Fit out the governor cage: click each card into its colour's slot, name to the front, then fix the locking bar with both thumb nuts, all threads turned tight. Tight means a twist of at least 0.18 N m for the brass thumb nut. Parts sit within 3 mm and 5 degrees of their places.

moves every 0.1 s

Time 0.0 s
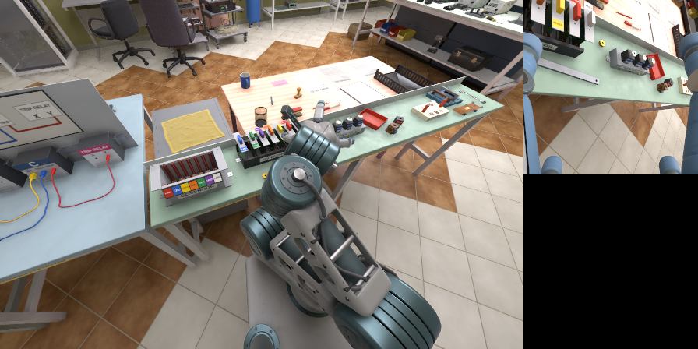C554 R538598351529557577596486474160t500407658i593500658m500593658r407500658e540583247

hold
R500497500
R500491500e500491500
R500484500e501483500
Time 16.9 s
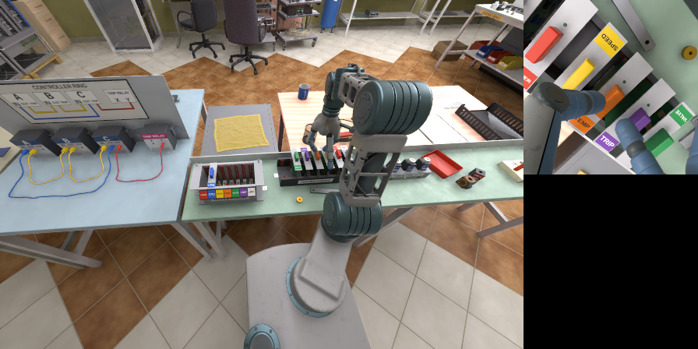C554 R559645387501599490400500491021t500480657i624500638m500520657r376500638e557556326

R499515500t500505500m500496500
R499518500
R500516500t500505500m500496500
R500510499t500505500m500496500
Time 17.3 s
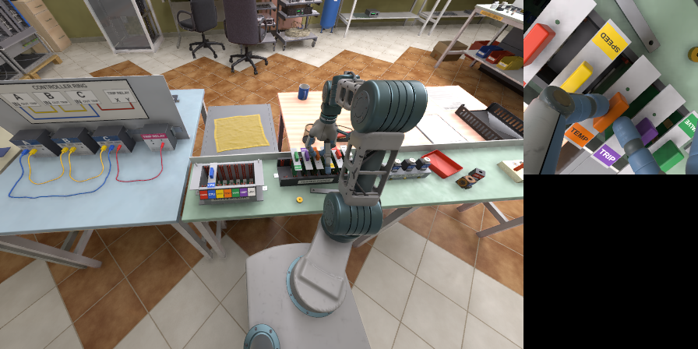C554 R558652387501599489400500491012t500485657i624500638m500516657r376500638e557557328

Rt500505500m500496500
Rt500503500m500496500
Rt500510494i499500501m500484491r501500501
Rt500521485i496500504m500468476r504500504
Rt500529478i493500506m500458463r507500506
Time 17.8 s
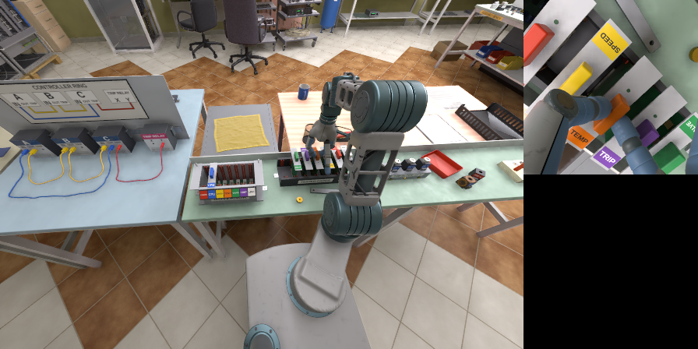C554 R558652387501599489400500491006t500488657i623500639m500513657r377500639e557557328

R500498500t500528479i493500506m500459465r507500506
R500489500i493500506r507500506
R500476500i493500505r507500505
R500462500502500500500i493500505r507500505
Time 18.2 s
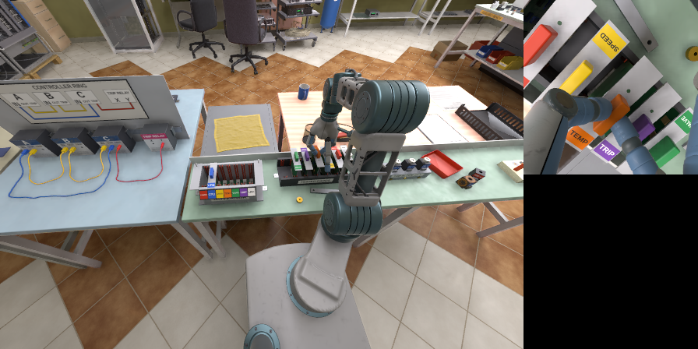C554 R558648387501599490400500491005t500489656i614500646m500513656r386500646e557556326

R500451498505500501500
R500445493512500501500t500527480i493500504r507500504
R501445489519500501500
R500449487521500502500i495500503m500459465r506500503
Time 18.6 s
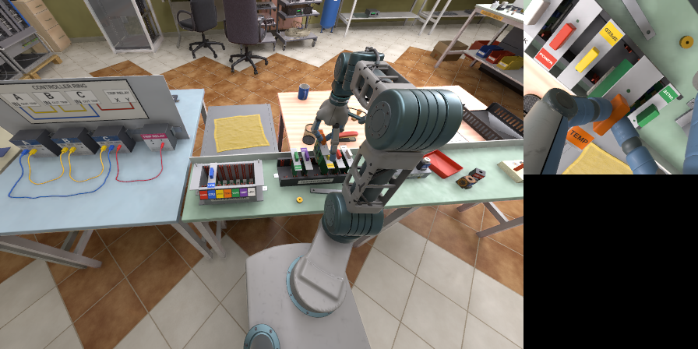C554 R558625385500600507400501491005t500489656i606500651m500513656r393500651e558552309

R500456489519502502500i494500503r506500503
R494468492514506503500i494500503r507500503
R487479493509512504500e502503473
R477489493504521507500t500527481i496500502r504500502
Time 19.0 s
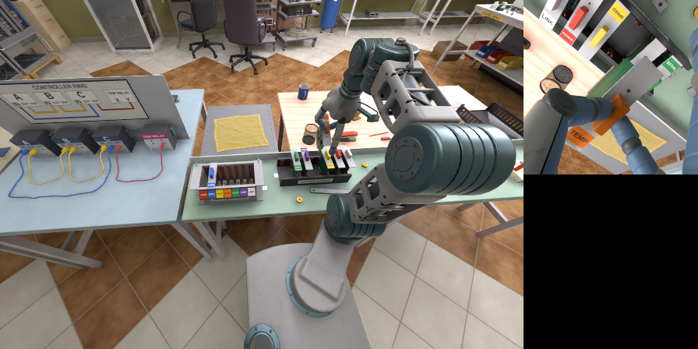C554 R556611382498596529400497500005t500489656i601500654m500513656r401500655e559552290

R468496493501528509500
R460500493499535511500
R455500492499539513500
R454500490499541514500
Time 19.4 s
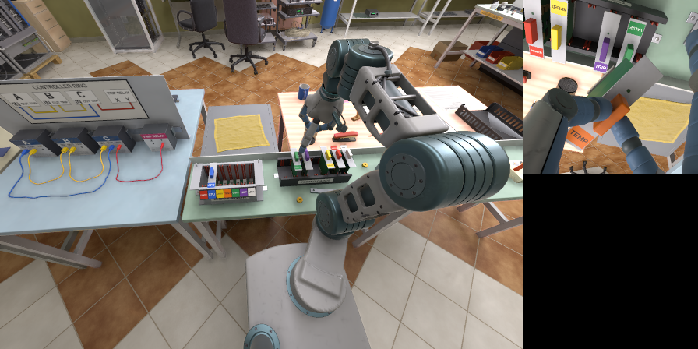C554 R540610378498595531414482548005t500489656i598500656m500513656r402500656e556554287

R453500490499541514500
R453500490498541514500
R453500490498542514500
R454500490499542513500
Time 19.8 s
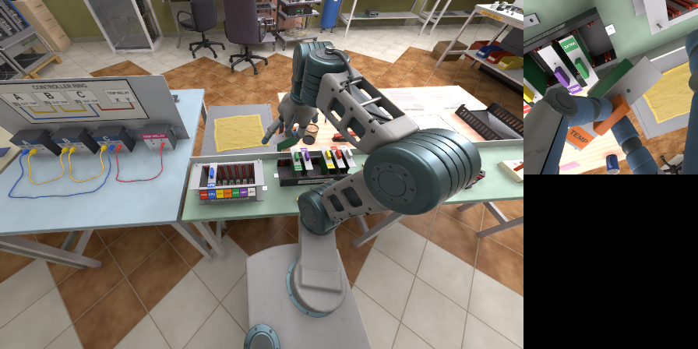C554 R520610373497595531463471588005t500489656i598500656m500513656r402500656e551555289

R454500489499541513500
R454500487498541513500
R454500486498542513500
R454500486498542513500
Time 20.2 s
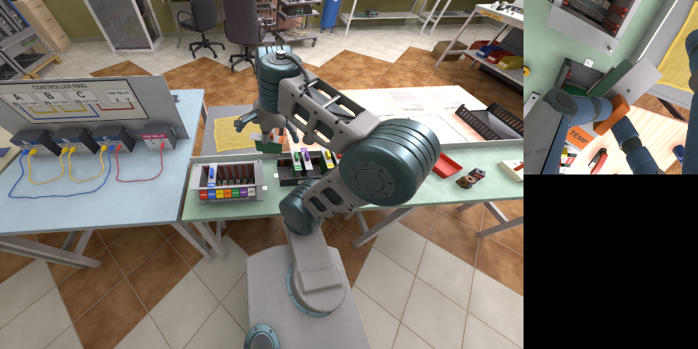C554 R500610368498595530527472592005t500489656i598500656m500513656r402500656e541555292

R454500485498541512500
R454500485498541512500
R454500485498542513500
R456500486498541512500e474496508
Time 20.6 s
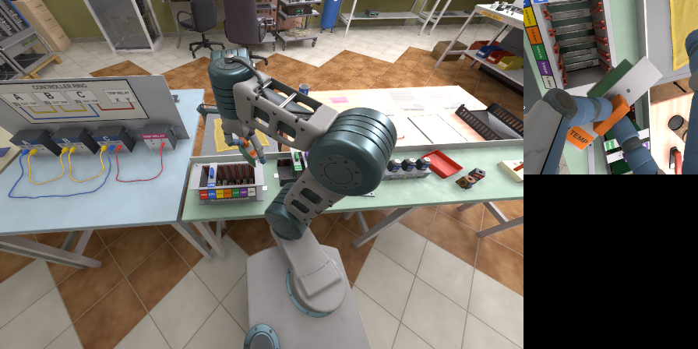C554 R480610361499596527580484559005t500489656i598500656m500513656r402500656e529553295

R459500487498538512500
R466500490498531510500
R475501493498523507500i499500500m500459464
R485507501495514504500
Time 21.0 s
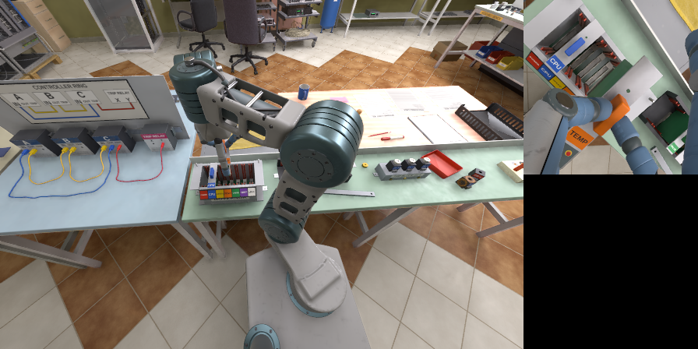C554 R466611356498597525599498516005t500489656i598500656m500513656r402500656e520552298

R492513508492507502500
R498517513490503500500
R500516513490500500500
R501510509
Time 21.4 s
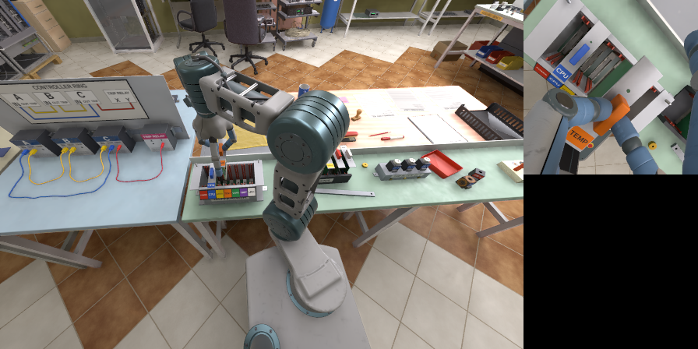C554 R463617360500599512600499509005t500489656i597500656m500513656r402500656e516552304

R502503504
hold
R500499500500500500500
hold
